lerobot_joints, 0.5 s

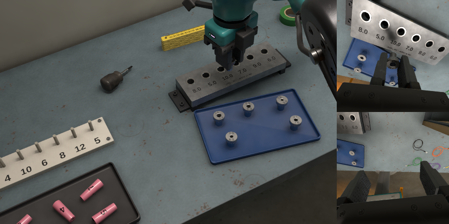R joints -10 31 92 -22 63 21, 644 -254 258, 0 0 -100, 0 -100 0, 94. L joints -23 59 73 -22 58 37, 730 -7 107, 0 0 -100, 0 -100 0, 23. Camera 261 460 747, 53 -34 -78, -61 -79 -7
{"right_j1.pos": -9.6, "right_j2.pos": 30.6, "right_j3.pos": 92.1, "right_j4.pos": -22.3, "right_j5.pos": 62.6, "right_j6.pos": 20.9, "right_grip.pos": 100, "left_j1.pos": -23.2, "left_j2.pos": 59.3, "left_j3.pos": 72.5, "left_j4.pos": -21.8, "left_j5.pos": 58.4, "left_j6.pos": 36.5, "left_grip.pos": 24}

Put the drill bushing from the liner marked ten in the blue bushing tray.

{"right_j1.pos": -9.6, "right_j2.pos": 30.6, "right_j3.pos": 92.2, "right_j4.pos": -22.4, "right_j5.pos": 62.6, "right_j6.pos": 20.9, "right_grip.pos": 100, "left_j1.pos": -24.2, "left_j2.pos": 47.9, "left_j3.pos": 100.8, "left_j4.pos": -27.1, "left_j5.pos": 43.4, "left_j6.pos": 46.0, "left_grip.pos": 0}
